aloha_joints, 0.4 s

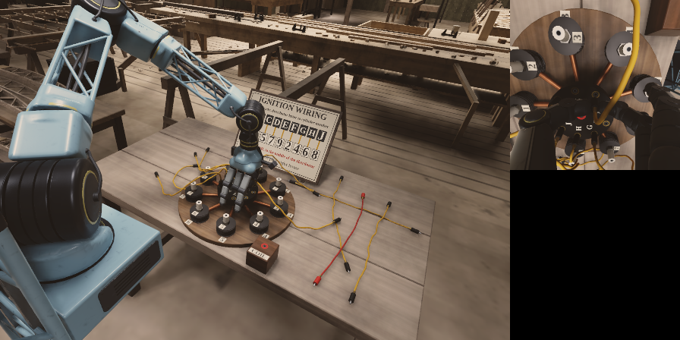R joints -40 63 -64 119 75 56 117, 614 -79 971, 0 0 -100, -100 8 0, 7, tips 0 -17 157, 30 95 177, 0 14 160, -30 95 177. Torso joints 644. Base. Camera -123 -454 1621, 75 35 -56, 46 -88 6
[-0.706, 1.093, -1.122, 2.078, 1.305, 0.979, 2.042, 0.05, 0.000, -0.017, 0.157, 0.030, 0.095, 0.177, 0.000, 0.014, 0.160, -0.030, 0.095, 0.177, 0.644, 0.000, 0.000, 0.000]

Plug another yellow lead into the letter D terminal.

[-0.696, 1.112, -1.103, 2.069, 1.303, 0.975, 2.048, 0.00, 0.000, -0.002, 0.148, 0.030, 0.095, 0.177, 0.000, -0.012, 0.142, -0.030, 0.095, 0.177, 0.644, 0.000, 0.000, 0.000]
